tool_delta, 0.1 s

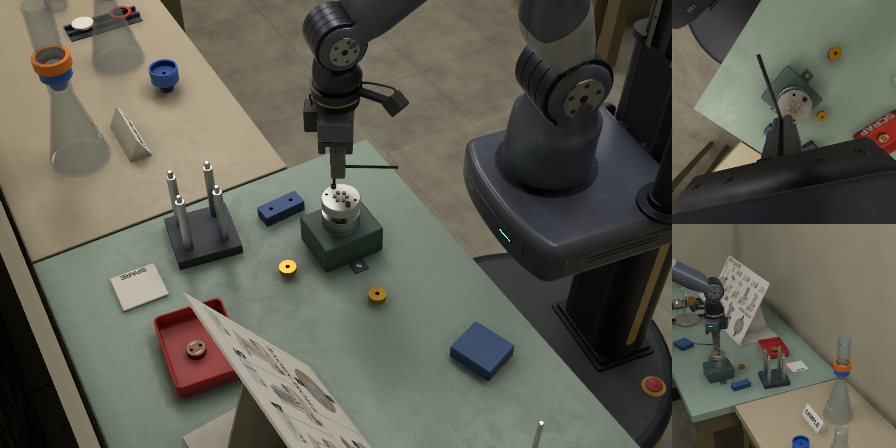R -14 864 955, 0 100 0, -4 0 -100, 3. Base. Camera 1009, -1 72 70, 100 2 0

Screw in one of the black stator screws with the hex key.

R500499501500500500497 B500500500
